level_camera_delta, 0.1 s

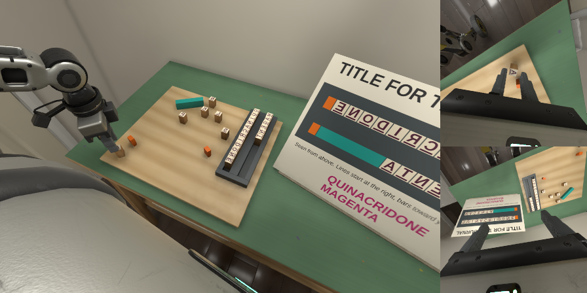R 166 34 250, 0 100 0, -85 0 52, 110. L -278 426 330, 0 100 0, -37 0 93, 28. Base. Head 32 53. Camera 497, 0 80 60, 100 0 0

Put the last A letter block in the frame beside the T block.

R500500500 L500506500 E500500
